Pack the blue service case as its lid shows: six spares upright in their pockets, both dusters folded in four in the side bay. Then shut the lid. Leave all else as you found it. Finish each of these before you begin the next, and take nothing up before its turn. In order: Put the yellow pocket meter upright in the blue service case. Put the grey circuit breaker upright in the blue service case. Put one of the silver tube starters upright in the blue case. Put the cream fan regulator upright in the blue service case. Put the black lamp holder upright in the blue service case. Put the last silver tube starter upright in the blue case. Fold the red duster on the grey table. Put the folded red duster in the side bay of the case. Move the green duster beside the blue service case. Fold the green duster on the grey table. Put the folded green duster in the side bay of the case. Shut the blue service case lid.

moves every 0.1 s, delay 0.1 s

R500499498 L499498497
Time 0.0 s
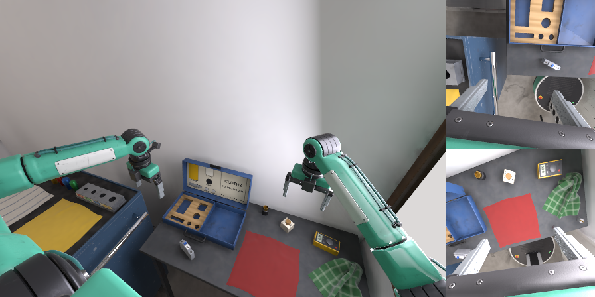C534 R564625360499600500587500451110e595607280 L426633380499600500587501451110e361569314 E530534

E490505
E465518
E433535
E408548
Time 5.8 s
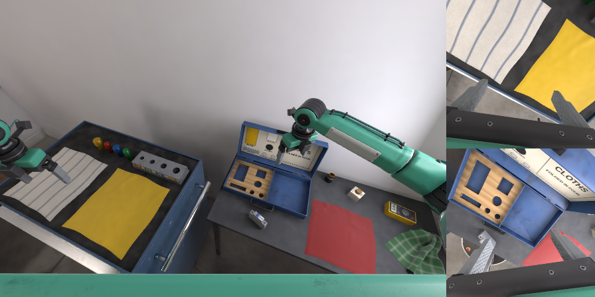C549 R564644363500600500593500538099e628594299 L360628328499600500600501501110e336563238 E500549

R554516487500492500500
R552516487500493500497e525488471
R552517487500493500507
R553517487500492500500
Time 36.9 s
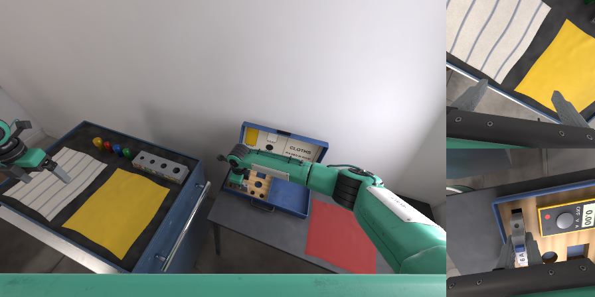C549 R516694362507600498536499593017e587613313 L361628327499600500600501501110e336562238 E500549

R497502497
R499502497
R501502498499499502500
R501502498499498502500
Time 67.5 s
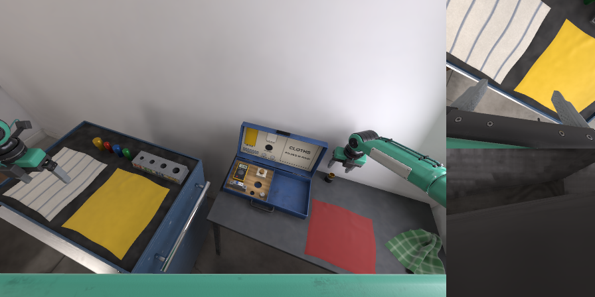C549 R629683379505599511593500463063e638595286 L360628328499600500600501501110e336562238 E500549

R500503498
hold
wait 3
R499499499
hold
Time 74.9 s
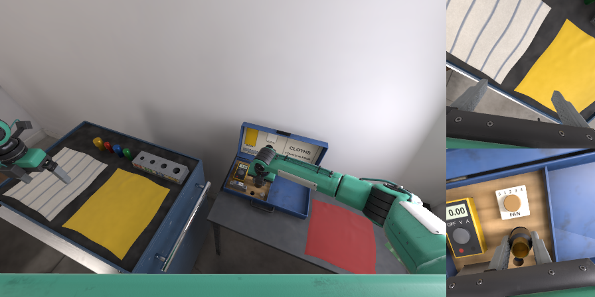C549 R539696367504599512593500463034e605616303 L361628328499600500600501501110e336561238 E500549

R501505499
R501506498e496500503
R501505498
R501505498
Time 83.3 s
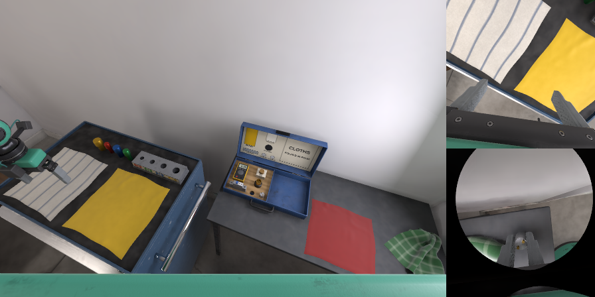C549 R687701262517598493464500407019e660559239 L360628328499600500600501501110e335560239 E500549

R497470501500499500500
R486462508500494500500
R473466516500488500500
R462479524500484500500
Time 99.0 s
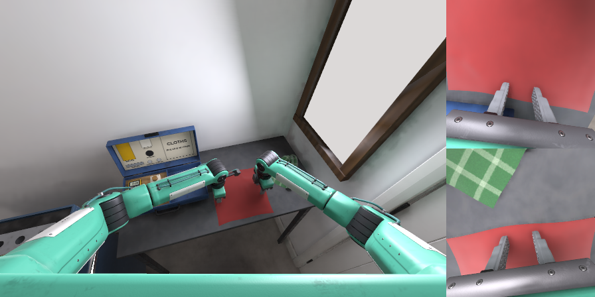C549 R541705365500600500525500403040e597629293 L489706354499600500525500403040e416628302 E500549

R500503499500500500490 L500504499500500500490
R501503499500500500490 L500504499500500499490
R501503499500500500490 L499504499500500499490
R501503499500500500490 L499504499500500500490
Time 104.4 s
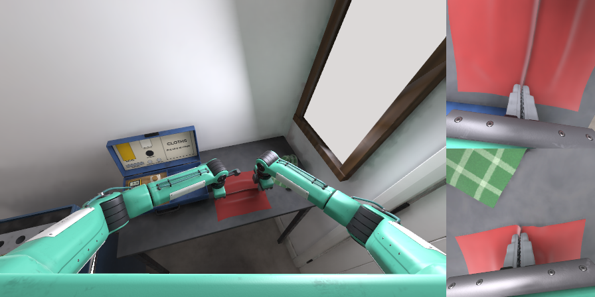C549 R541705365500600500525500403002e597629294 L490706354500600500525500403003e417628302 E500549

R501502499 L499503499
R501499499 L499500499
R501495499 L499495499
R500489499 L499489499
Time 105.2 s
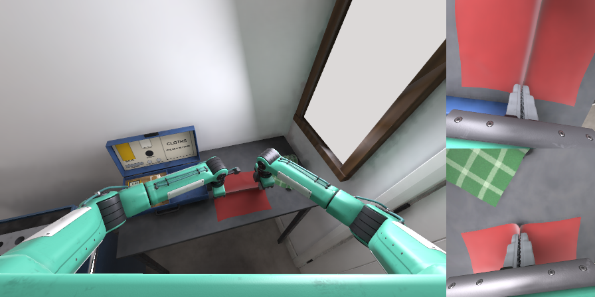C549 R541701364500600500525500403002e599628293 L489703353500600500525500403003e415627302 E500549

hold
hold
hold
hold
hold
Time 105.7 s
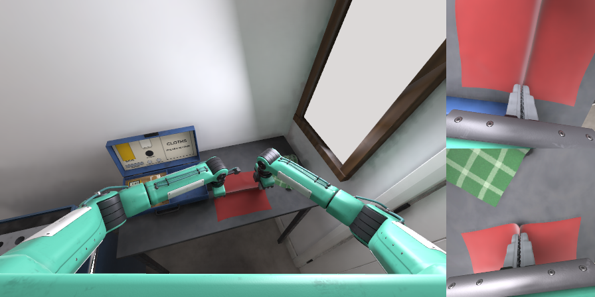C549 R541701364500600500525500403002e599628293 L489703353500600500525500403003e415627301 E500549

R500486499 L499486498
R500471499 L500471498e493490508
R503457499 L502458497
R506450498500499500500e516485507 L505451496500499500500
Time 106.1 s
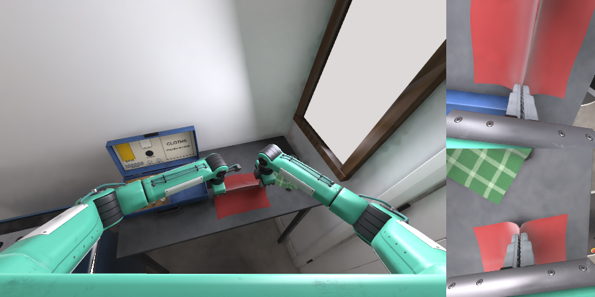C549 R541693364500600500525500403002e601627293 L490695353500600500525500403003e413625303 E500549

R509446498500498500500e518482508 L509447494500498500500
R511452499500498500500 L511453494500498501500
R507479507500498500500 L507480503499498501500
R500511514 L500510513499499500500
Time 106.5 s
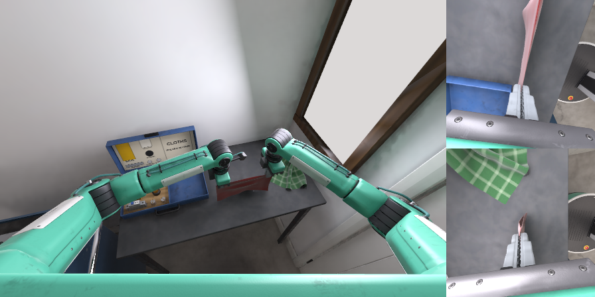C549 R545673364499600501527501404002e608620295 L494675352500600501527501404003e411620307 E500549

R495527522 L494527522
R492530526 L492531526
R491530528 L491531528
R491529529 L491530530
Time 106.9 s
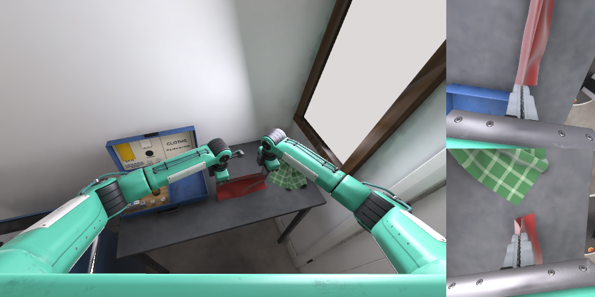C549 R543683373500600500528500404002e601621299 L492684359500600500528500404003e415620308 E500549

R491528530 L491530531
R491528529 L491529530
R491526528 L491526529
R492521525 L492522527
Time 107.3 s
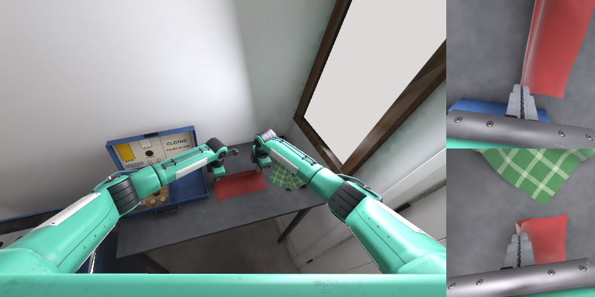C549 R539697387500600500528500404002e586621306 L488699374500600499528499404003e423620310 E500549

R493515521 L493516523
R495511517500500500520 L494511518501500500519
R497504510 L496505510
R498500503 L498502504
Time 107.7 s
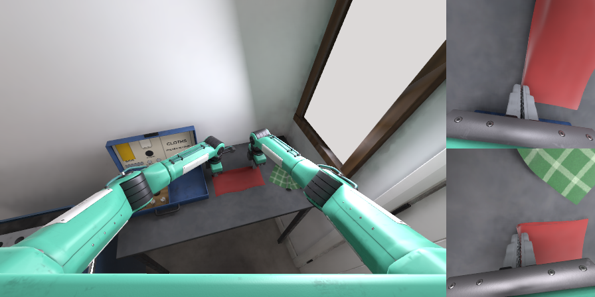C549 R537704396499600499527499404015e570617313 L485706383500600499528499404013e433618312 E500549

R499499500 L500499501
R500497500 L500496501
R500492500 L499484502
R500485501 L500472502501498500506
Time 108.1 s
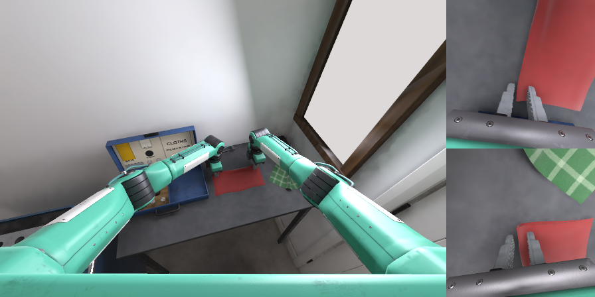C549 R536704397499600500528500404022e567616315 L485705384500600499528499404022e434618313 E500549

R502477500 L506472500500488500500
R505473498500503499508e517495502 L513481496500477500507e506495504
R513478495500510500500 L518487495500471500500
R519485492500516500507 L520492494500468500506
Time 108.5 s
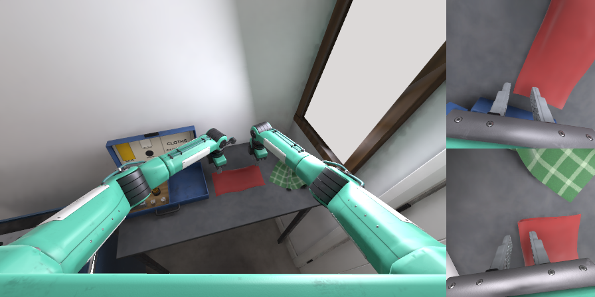C549 R538694397500600500524500403030e573615315 L489695384500600500549500413035e432616314 E500549

R523491488500519500500 L521494494499467500500
R524493487500520500507 L521494493499467500507
R525493487500520500500 L520494493500467500500
R525492487500520500507 L520495493500467500507
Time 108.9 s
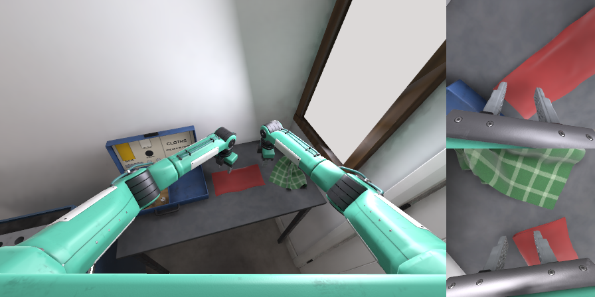C549 R548691393500600500496500400044e585617310 L498692382500600500585500447048e438617313 E500549

R525492487501520500500 L520495493500468499500
R524493487500519500506e520502489 L519494494500468499506
R522493488500518500500e518500491 L519494494500468500500
R520493490500516500500 L519495494500469500503
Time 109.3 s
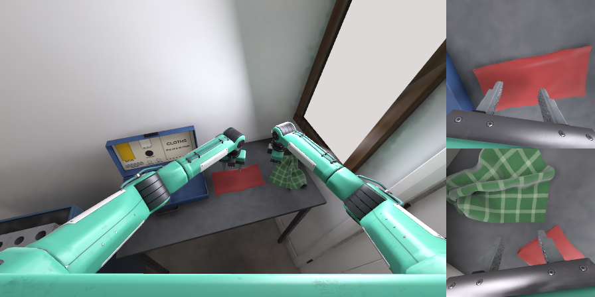C549 R559688388500600500467500406057e595620304 L506690380500600500600500492061e445618312 E500549

R515495491500512500500 L516496494500474500500
R510497493500508500500 L511496495500481500500e512496500
R504497497 L504497498500490500500
R500498499500501499505
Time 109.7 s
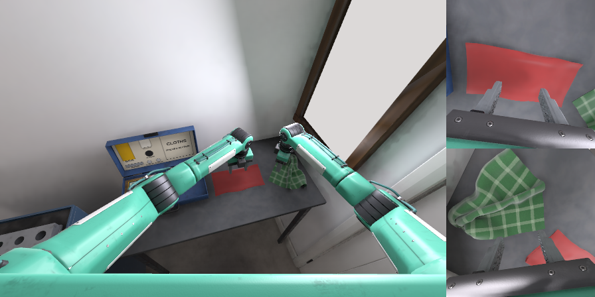C549 R565686385500600500452500412057e601620300 L513689379500600500596501527064e450619311 E500549

hold
R499499499500500500497
hold
hold
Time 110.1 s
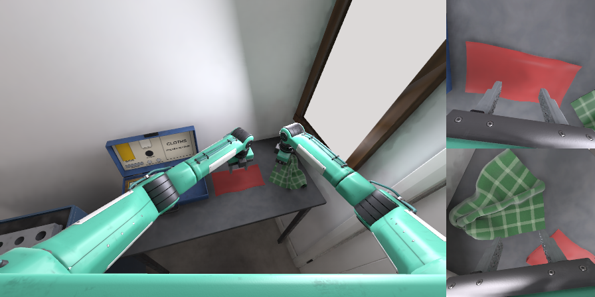C549 R565686385500600500452500412062e601620299 L513689379500600499596500528064e451618311 E500549

R499498499500500500507
L499499498
hold
L499501498
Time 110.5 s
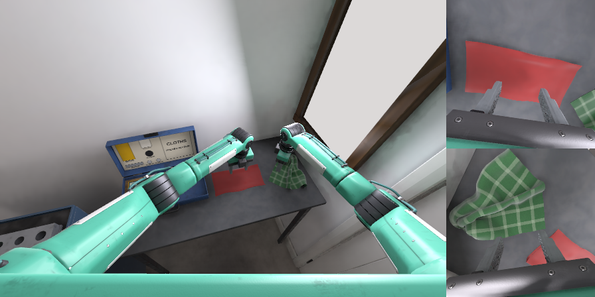C549 R565686385500600500452500412059e601620299 L513689378500600499596500527064e451618311 E500549

L500512498
L501525497
L500532496501501500500
L500532497
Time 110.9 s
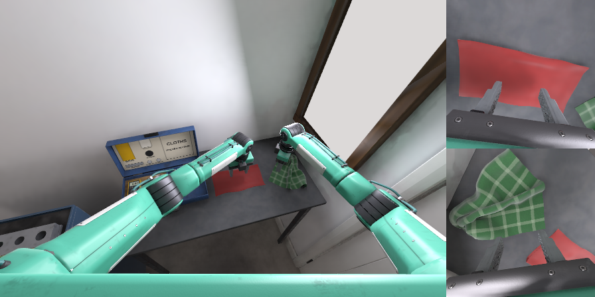C549 R565686385500600500452500412059e601620300 L514695378500600499596500527064e454619310 E500549

L500525498
L499516499500500499460
L498507499500500500460
L499503498500500500490
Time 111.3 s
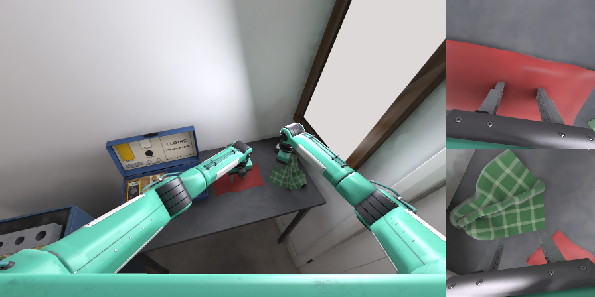C549 R565686385500600500452500412059e601620300 L513707378500600500596500526045e460618308 E500549

L499504498500500499490
L497504498500500499490
L498505498500500500490
L498506498500500500490
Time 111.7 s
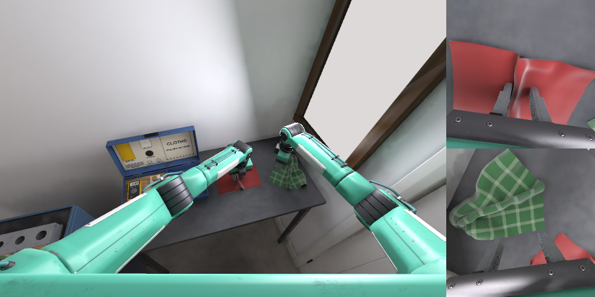C549 R565686386500600500452500412059e601620300 L514707378500600500597500526036e462618309 E500549

L497506497500500499490
L497506497500500499490
L497505497500500500490
L497504497500500500493
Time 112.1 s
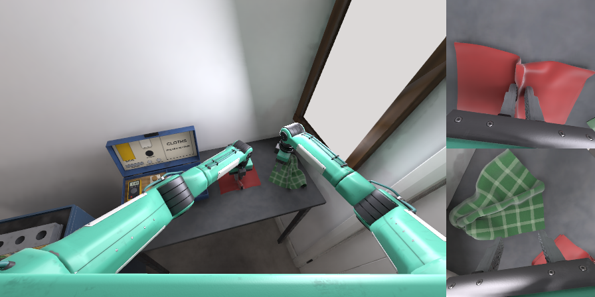C549 R565686386500600500452500412059e601620300 L514707379500600500597500526012e462617309 E500549

L497501497500500500494
L496498497
L497492497
L498485497
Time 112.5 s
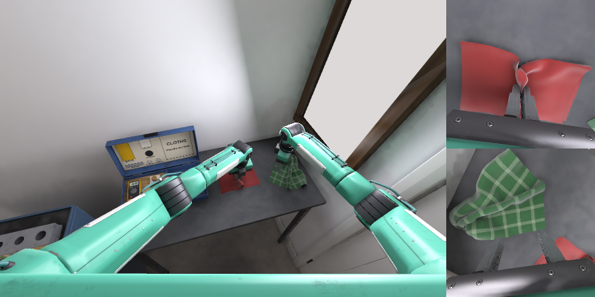C549 R565686385500600500452500412059e601620300 L513706378499600500597501526004e460618308 E500549

L498477497
L498471498
L499466498e487496507
L499464499e487494509
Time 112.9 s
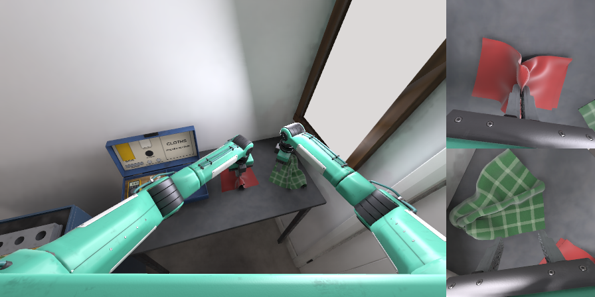C549 R565686385500600500452500412059e601620300 L514698377500600500597500526004e454620309 E500549

L498461499e489493508
L499458499499499500500e492492507
L499457498e493491508
L499457497
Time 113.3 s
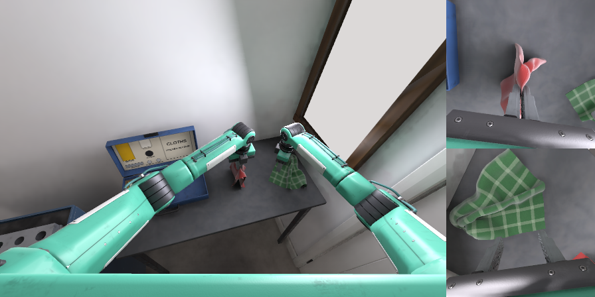C549 R565686385500600500452500412059e601620299 L514679377500600500596500527004e448618311 E500549

L499462499500499500500
L498471499
L498484498
L499494499
